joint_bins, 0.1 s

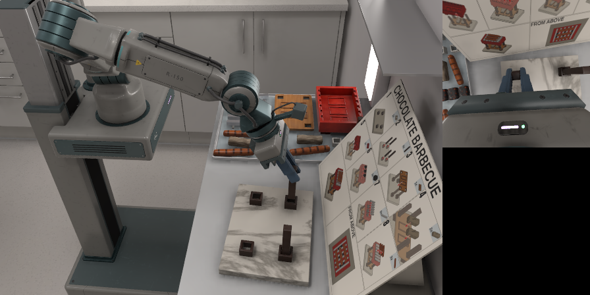R joints -95 -51 -111 99 -54 38 6, 565 -344 1001, 50 -4 -87, -8 -100 0, 15. Torso joints 523. Base. Camera 521 -1031 1637, -12 76 -63, 99 12 -5

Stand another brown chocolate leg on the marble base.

127 127 126 129 126 126 129 0 128 128 128 128
